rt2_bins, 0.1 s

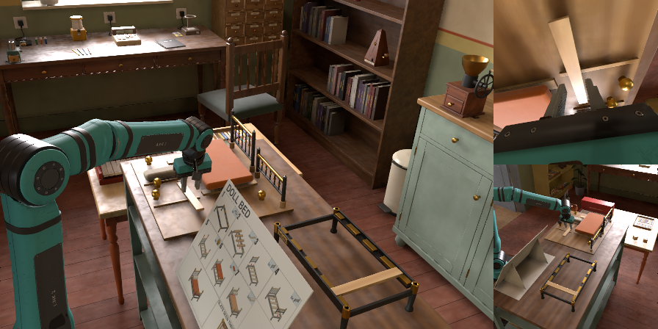R 601 309 61, 3 26 -96, -99 14 0, 35. Base. Camera 13 -867 889, 49 72 -49, 83 -55 3

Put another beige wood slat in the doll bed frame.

0 128 129 125 128 128 128 174 128 128 128
